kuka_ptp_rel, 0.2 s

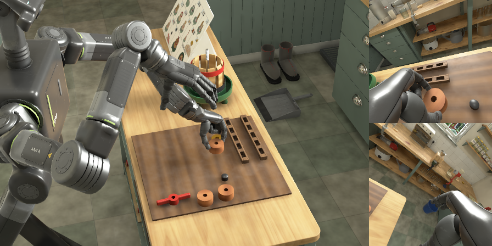R joints 111 44 -63 101 -101 104 -134, 458 -207 513, 7 -5 -100, 99 9 7, 96, tips 15 -12 123, 21 106 124, 4 106 125, -13 107 122, -28 104 102. L joints 62 37 -80 103 28 -83 109, 524 144 94, 15 -21 -97, -81 -59 0, 28, tips 15 -17 124, 14 -75 125, 6 -45 63, -10 -41 57, -22 -41 52. Torso joints 382. Base. Camera 524 -1361 1357, -5 79 -62, 100 4 -4

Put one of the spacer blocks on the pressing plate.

R: PTP_REL {A1 -0.05, A2 0.06, A3 0.00, A4 0.03, A5 -0.01, A6 -0.04, A7 -0.02}
L: PTP_REL {A1 1.78, A2 8.30, A3 1.52, A4 3.87, A5 4.17, A6 2.85, A7 -3.24}
L: GRIP(13.2)
L: SET_ring({ring_x 0.4, ring_y -1.7, ring_z -0.8})
L: SET_little({little_x -0.5, little_y -1.3, little_z -1.2})
